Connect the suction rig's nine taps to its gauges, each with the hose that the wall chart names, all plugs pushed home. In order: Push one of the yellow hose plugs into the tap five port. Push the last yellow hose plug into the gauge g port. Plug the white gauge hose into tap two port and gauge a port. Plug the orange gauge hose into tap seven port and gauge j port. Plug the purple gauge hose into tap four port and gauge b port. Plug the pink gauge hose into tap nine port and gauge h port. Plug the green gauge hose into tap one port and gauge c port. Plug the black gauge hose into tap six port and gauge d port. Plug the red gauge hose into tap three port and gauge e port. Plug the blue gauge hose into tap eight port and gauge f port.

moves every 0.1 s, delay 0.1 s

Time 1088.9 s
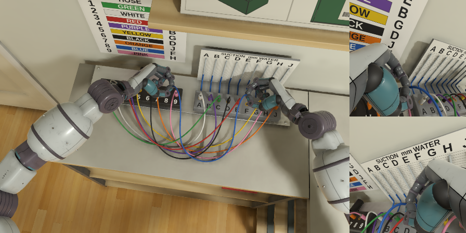C570 R561736359418556513515500599000t522550634i527566637m509556578e633712215 L498734368582557488485500401000t522451634i528434636m509444578e368715267

Lt503491496i501507496
L499501500t503494497i501505497m500500502
L495506500t502495497m500501504
L491512501i501504497m500501504
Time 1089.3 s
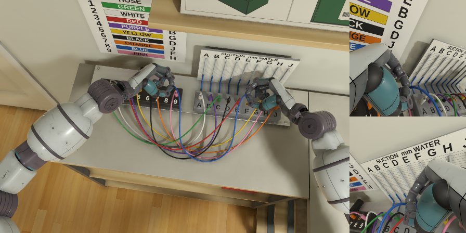C570 R561736359418556513515500599000t522550634i527566637m509556578e633712215 L498734368582557488485500401000t522451634i527434636m509445581e367715267

L491517501t503494497i501505497m500501504
L494518500t503493497m500500502
L497519500i501506497
L499518500t503492496m500499499e500503499
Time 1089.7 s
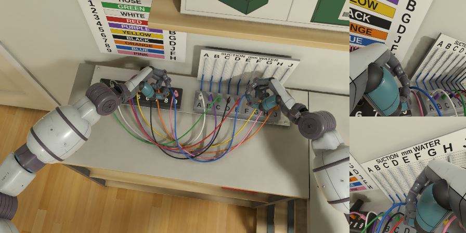C570 R561736359418556513515500599000t522550634i527566637m509556578e633712215 L494742368582557488485500401000t522451634i528433636m509446585e366720265

L504512499i501507496e503501502
L509507499499500501500t503491496i501508496m500500499
L513506499t503493497i501506497
R500501501 L513503499t503495498i501504498m500500502
